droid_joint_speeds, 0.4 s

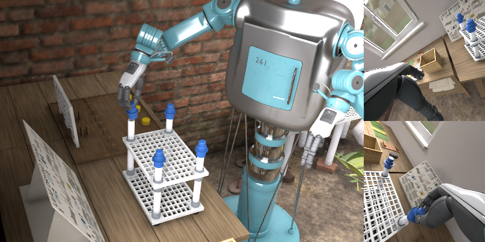R joints 46 42 -25 109 40 -92 32, 530 -289 312, -2 1 -100, 100 -1 -2, 16, tips 15 29 124, 21 60 125, 4 59 125. L joints 20 43 -6 144 38 -107 38, 387 272 310, 0 0 -100, -100 0 0, 96, tips 15 12 123, 21 -106 124, 4 -106 125. Torso joints 357. Base. Camera 1481 524 1037, -71 -46 -53, -58 81 7

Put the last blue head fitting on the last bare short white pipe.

[-0.01, -0.01, -0.01, -0.01, -0.01, 0.02, 0.00, 0.99, 0.000, -0.004, 0.000, -0.001, 0.003, 0.000, 0.000, 0.000, 0.000, 0.00, 0.00, 0.00, 0.00, 0.00, 0.00, 0.00, 0.00, 0.000, 0.000, 0.000, 0.000, 0.000, 0.000, 0.000, 0.000, 0.000, 0.000, 0.000, 0.000, 0.000]
